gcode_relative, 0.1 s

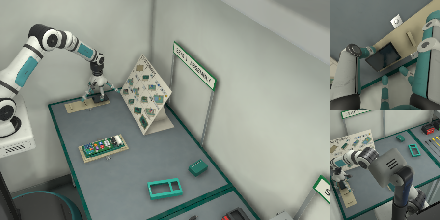R 581 334 49, 0 0 -100, 0 100 0, 79, tips 0 -48 147, 113 -36 129, 28 39 147, -28 38 147, -113 -37 129. Base. Camera 182 -1125 1182, 40 66 -64, 88 -46 7

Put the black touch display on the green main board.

G91 G1 X0.6 Y-1.2 Z-6.0 A0.0 B0.0 C0.0 S80.0
